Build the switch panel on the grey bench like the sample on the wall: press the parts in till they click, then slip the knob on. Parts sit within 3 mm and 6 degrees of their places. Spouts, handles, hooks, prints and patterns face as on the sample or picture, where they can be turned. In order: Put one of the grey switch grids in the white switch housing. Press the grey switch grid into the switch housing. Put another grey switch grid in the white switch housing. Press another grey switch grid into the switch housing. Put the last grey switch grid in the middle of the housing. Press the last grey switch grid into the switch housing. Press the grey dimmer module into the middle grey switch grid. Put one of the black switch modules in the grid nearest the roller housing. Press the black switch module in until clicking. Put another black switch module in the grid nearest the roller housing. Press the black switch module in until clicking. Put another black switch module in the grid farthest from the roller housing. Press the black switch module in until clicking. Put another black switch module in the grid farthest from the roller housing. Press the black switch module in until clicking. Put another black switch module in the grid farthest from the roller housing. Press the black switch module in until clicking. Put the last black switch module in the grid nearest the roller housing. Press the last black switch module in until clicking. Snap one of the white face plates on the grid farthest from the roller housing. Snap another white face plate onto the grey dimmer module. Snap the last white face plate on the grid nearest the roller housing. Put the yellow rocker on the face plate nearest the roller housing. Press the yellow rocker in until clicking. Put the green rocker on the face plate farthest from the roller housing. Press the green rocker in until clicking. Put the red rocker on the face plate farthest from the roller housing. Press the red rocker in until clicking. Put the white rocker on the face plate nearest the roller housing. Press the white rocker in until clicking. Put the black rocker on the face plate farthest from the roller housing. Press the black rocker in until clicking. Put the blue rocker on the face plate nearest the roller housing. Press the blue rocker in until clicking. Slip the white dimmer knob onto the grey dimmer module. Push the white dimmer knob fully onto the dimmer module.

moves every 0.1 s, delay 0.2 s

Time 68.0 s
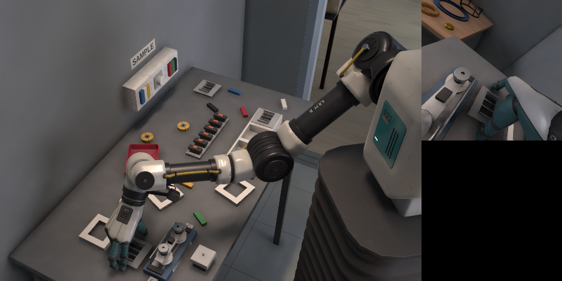C543 R450756421501600500455500411096t515488623i523601626m506606626r490540566l478539560e536698449

hold
Rt500512502i501491500m500488500
hold
Rt500513501i500491499m500489500
Rt500508500i500492499m500489500
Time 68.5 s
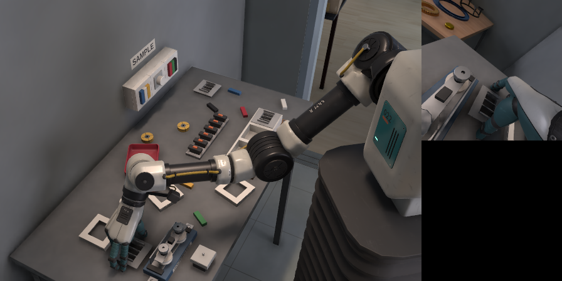C543 R450756421500600500455500411090t515493624i524596627m506599626r490540566l478539560e536698449

Ri500496500m500490500
Rt500495500i500499501m500501500
Rt500503502i500499500m500502499r500500497l501501498
Rt501510502i500496500m500500499
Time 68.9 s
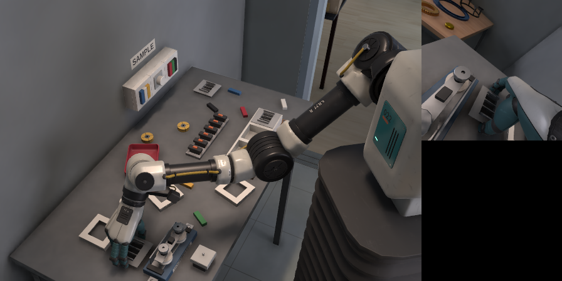C543 R450756421500600500455500411075t515499624i524589625m506589626r490540566l478539560e536698449

Rt500512501i499493500m500493500r500500497l501501497
Rt500509500i499492500m500493500r500500497
Rr500500497l500500498
Rr500500497l500500498
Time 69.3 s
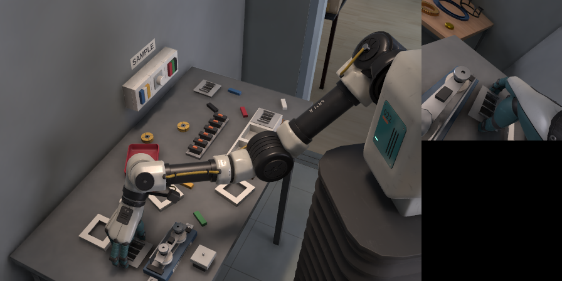C543 R450756421500600500455500411074t515500626i523589626m506589625r490540562l479540557e536698449

Rt501511501r500500497l500500498
R502497500t501512501i500493500l500501498
R502488501r500501497l500501498
R504478503
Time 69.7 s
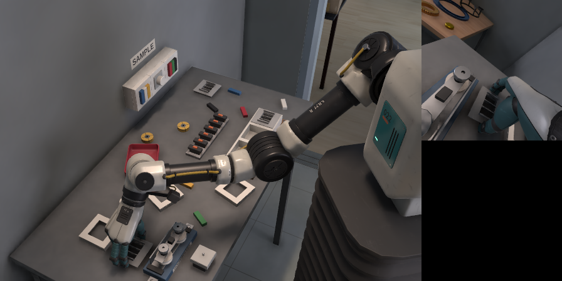C543 R450756421500600500455500411074t515500625i523588625m506588625r490540559l479540554e536698449

R509467510l500501498
R517462518
R523463527r499501499
R528468532
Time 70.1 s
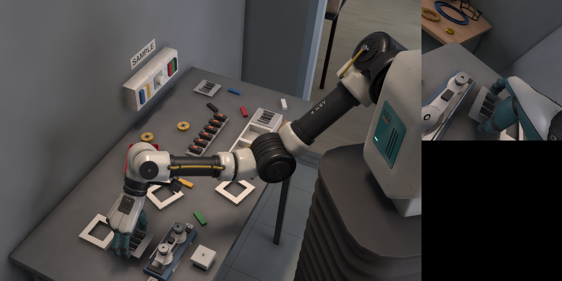C543 R452747424500600500455500411073t515500625i524588625m506588625r490541557l478542552e539701450

R530473536
R532478538
R533484539
R533489540
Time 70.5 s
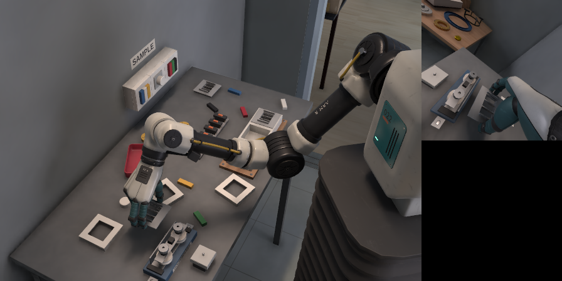C543 R465734440499600500455500411073t515500625i524588625m506588625r490542556l478542551e548709464

R534495541
R533502540
R529513534
R523521527
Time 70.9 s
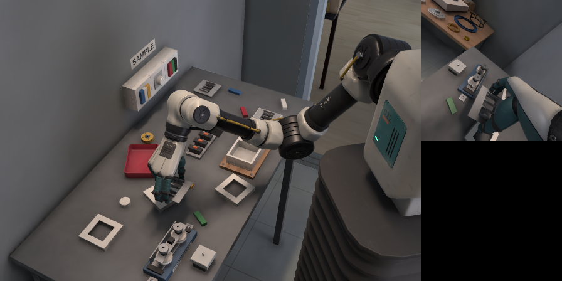C543 R477731455500600500455500411073t515500625i524588625m506588625r490542556l478542551e557712481

R514522515
R506518506
R502510500
hold
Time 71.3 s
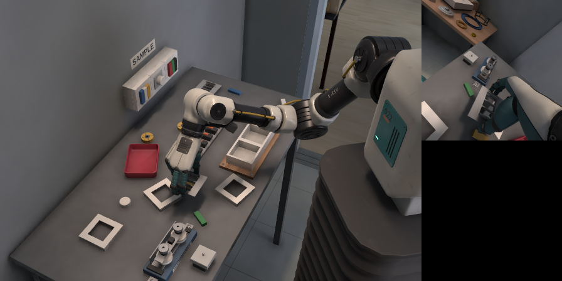C543 R485740465500600500455500411073t515500625i524588625m506588625r490542556l478542551e568711498

hold
hold
hold
B495497500
B488492500
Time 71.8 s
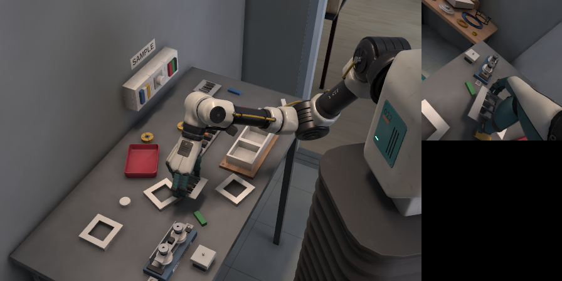C543 R485742465500600500455500411073t515500625i524588625m506588625r490542556l478542551e570711498

B479487500
B472483500
B466480500
B464478500
